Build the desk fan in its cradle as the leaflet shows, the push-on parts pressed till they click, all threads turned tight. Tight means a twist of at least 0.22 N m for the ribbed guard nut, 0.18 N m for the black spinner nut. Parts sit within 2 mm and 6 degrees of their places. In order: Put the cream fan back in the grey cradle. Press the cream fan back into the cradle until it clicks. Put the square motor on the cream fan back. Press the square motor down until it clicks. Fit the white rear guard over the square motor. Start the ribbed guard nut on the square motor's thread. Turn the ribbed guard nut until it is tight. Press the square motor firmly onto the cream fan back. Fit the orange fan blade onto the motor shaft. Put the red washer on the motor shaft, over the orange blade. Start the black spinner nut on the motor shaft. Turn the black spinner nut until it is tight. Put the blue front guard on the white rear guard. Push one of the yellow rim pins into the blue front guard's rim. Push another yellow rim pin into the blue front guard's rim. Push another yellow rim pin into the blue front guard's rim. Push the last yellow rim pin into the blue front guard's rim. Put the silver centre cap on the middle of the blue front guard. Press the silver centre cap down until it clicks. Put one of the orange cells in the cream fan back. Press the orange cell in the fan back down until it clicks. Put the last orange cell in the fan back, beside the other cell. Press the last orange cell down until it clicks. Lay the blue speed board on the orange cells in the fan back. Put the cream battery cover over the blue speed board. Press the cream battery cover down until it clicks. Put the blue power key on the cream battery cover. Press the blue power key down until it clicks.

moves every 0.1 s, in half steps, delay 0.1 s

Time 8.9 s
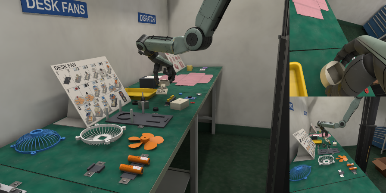C515 R523561580500600500589500546060t520516649i531595650m508595650r486551567e561507503

R461476434497464501500
R455486424497464501500
R452494417496464500500
R450500413496466500500
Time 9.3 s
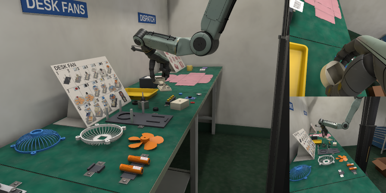C515 R514557563500600498573501569060t520516649i531595650m508595650r486551567e565511492

R448502412496466500500
R446500411497464501500
R446500411496464500500
R446500411496464500500
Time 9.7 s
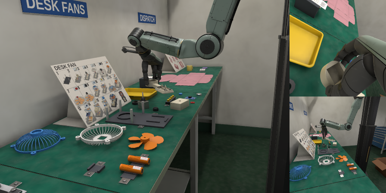C515 R504557546501600498554501584060t520516649i531595650m508595650r486551567e568513484

R448500412496464500500
R448500412497466498500
R446500411497466498500
R446500411496464500500
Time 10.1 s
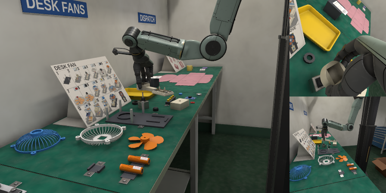C515 R491557524505600497527502596060t520516649i531595650m508595650r486551567e568514479

R446500411496464500500
R446504411496466500500
R446510411496466500500
R453528423497468498500
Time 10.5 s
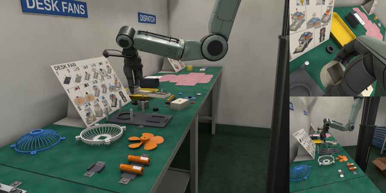C515 R479558504506600497500503600060t520516649i531595650m508595650r486551567e565513474

R465554441498476499500
R478566463497486501500
R489560484497494501500
R496542495
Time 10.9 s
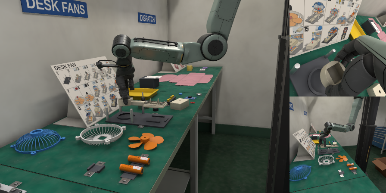C515 R474571495508600497488504599060t520516649i531595650m508595650r486551567e564513472

R500518500
hold
hold
hold
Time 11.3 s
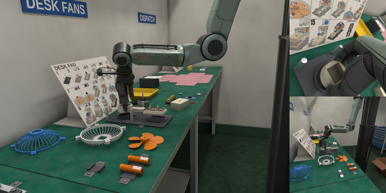C515 R474573495507600497488504599060t520516649i531595650m508595650r486551567e564513472

R500508500503498502500
R500516500507496504500
R503518499
R502516501
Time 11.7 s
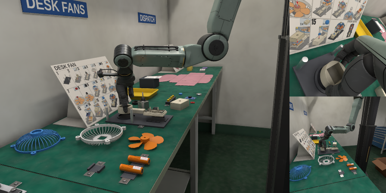C515 R474575495505600500486501599060t520516649i531595650m508595650r486551567e565513472

R499514502
R499514502
R500512500
R501512498
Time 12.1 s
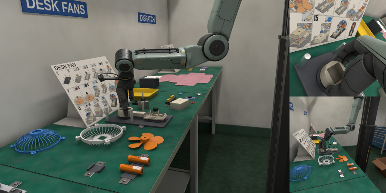C515 R474579496505600500486501599060t520516649i531595650m508595650r486551567e565513472

hold
hold
hold
R503504499
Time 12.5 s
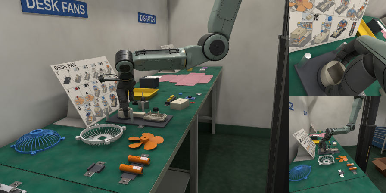C515 R474579495505600500486500599060t520516649i531595650m508595650r486551567e565513472

R503500499
R503498499
R503500499500500500500
R500504500
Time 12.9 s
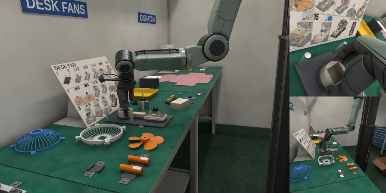C515 R474579495505600500486501599060t520516649i531595650m508595650r486551567e566513472

R500510500t502521497
hold
hold
Rt501515498i499492499m500492498
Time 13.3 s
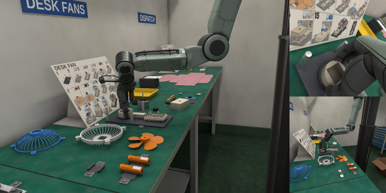C515 R474580495505600500486500599060t520516649i531595650m508595650r486551567e565513472

Rt500505500i500497500m500497500
Rt499500500i500501500m500501500
Rt499500500
Rt500499500i500501500m500501500
Ri500501500m500501500
Rt500497500i500503500m500503500
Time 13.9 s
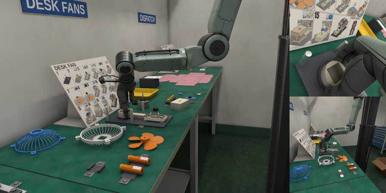C515 R474580495505600500486500599066t520513649i531598650m508597650r486551567e565513472

Rt500494500i500507500m500508500r500499504
Rt499494500r500498506
Rt499497500r500499506
Rr500499507
Rr500499506
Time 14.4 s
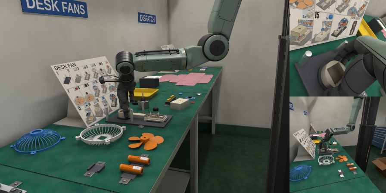C515 R474580495505600500486501599077t519508649i531604650m508604650r486550574e565513472

Rr500499505
hold
R500496500
R500480500
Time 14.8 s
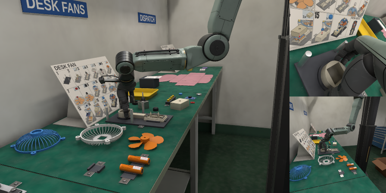C515 R474580495505600500486501599077t519508649i531604650m508604650r486549579e565513472

R502464504
R510468518501500503500
R520480533499500506500
R525490539499500506500
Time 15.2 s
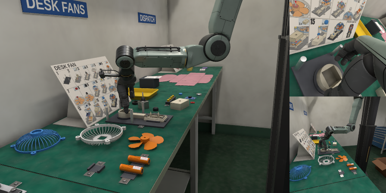C515 R476574498503600500486500599077t519508649i531604650m508604650r486549579e569514473

R524498538501500505500
R513502522
R503500507
R500500500500500500500
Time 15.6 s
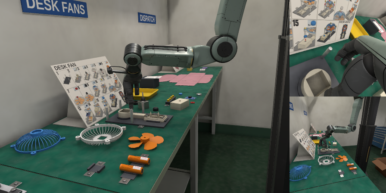C515 R479573504500600500486500599077t519508649i531604650m508604650r486549579e574515474

hold
R500502500
R500510500
R498518499
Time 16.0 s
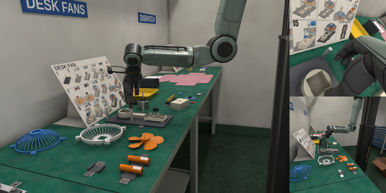C515 R479574504500600500486500599077t519508649i531604650m508604650r486549579e574515474

R498522499
R498520499
R502526501
R503532499t502501500
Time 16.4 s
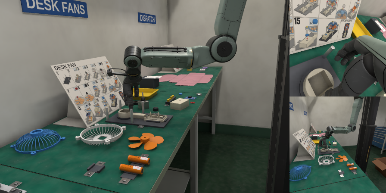C515 R479576504499600498486502599078t517507648i531604650m508604650r486549579e573515474

R503532499
Rt504501501
hold
Rt505502502
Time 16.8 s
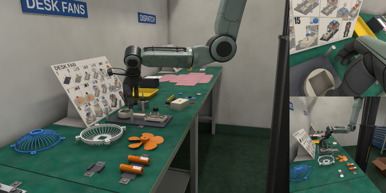C515 R478576504499600496485504599078t517507648i531604650m508604650r486549579e573515474

R505526496t506502501
R505510496
R504492498t506502501
R499476497t505501501
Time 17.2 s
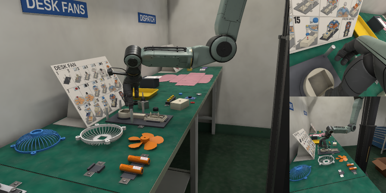C515 R479576504500600496485504599077t520509649i531604650m508604650r486549579e574515474

R500466500t501500500
R502476501t497499500
Rt496499499
R500498500
